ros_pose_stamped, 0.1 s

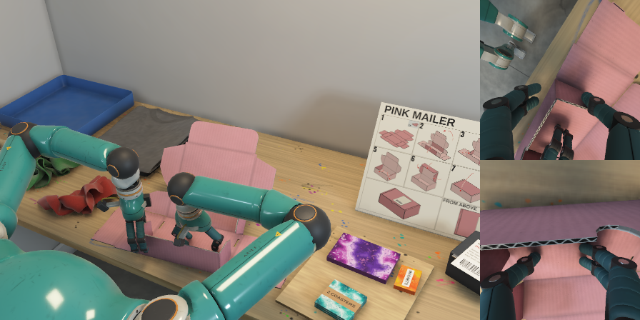R 476 -43 22, 27 8 -96, -12 99 4, 59, tips 0 -39 145, 12 37 146, -12 37 146. L 404 83 54, 5 0 -100, 85 53 5, 63, tips 0 42 145, 12 -37 147, -12 -40 146. Base. Camera -320 -630 954, 71 41 -57, 47 -88 -4
right_pose: {position: {x: 0.4763, y: -0.0431, z: 0.0216}, orientation: {x: -0.059, y: 0.988, z: 0.030, w: 0.139}}
right_gripper: {position: 0.0589}
right_thumb: {thumb_x: 0.0000, thumb_y: -0.0388, thumb_z: 0.1453}
right_index: {index_x: 0.0115, index_y: 0.0369, index_z: 0.1464}
right_middle: {middle_x: -0.0115, middle_y: 0.0375, middle_z: 0.1463}
left_pose: {position: {x: 0.4036, y: 0.0829, z: 0.0538}, orientation: {x: 0.483, y: 0.875, z: 0.015, w: 0.023}}
left_gripper: {position: 0.0632}
left_thumb: {thumb_x: 0.0000, thumb_y: 0.0418, thumb_z: 0.1453}
left_index: {index_x: 0.0115, index_y: -0.0366, index_z: 0.1465}
left_middle: {middle_x: -0.0115, middle_y: -0.0403, middle_z: 0.1464}
base: {forward: 0.0000, left: 0.0000, turn_left: 0.000}

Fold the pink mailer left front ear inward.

right_pose: {position: {x: 0.4763, y: -0.0442, z: 0.0101}, orientation: {x: -0.060, y: 0.989, z: 0.016, w: 0.137}}
right_gripper: {position: 0.0643}
right_thumb: {thumb_x: 0.0000, thumb_y: -0.0389, thumb_z: 0.1456}
right_index: {index_x: 0.0115, index_y: 0.0462, index_z: 0.1485}
right_middle: {middle_x: -0.0115, middle_y: 0.0378, middle_z: 0.1463}
left_pose: {position: {x: 0.4050, y: 0.0694, z: 0.0538}, orientation: {x: 0.525, y: 0.851, z: 0.013, w: 0.014}}
left_gripper: {position: 0.0667}
left_thumb: {thumb_x: 0.0000, thumb_y: 0.0466, thumb_z: 0.1453}
left_index: {index_x: 0.0115, index_y: -0.0373, index_z: 0.1468}
left_middle: {middle_x: -0.0115, middle_y: -0.0387, middle_z: 0.1464}
base: {forward: -0.0001, left: 0.0000, turn_left: 0.000}
